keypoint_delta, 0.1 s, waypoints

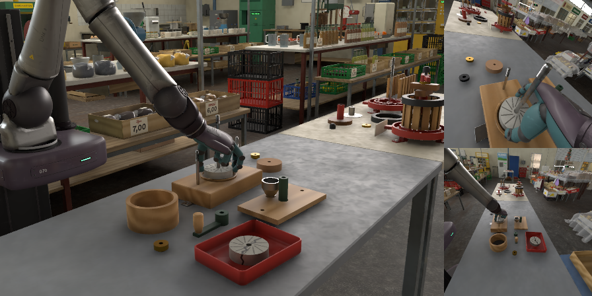R -14 380 1124, -2 95 32, 99 -1 10, 71, tips 15 4 124, 24 90 126, 6 90 125, -10 43 56, -22 42 51. Base. Camera 446, 0 28 96, 100 1 0

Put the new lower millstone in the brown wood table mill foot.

R501470500482499499514500502t500490500i500511499m500511500r500499502l500499501 B500500500
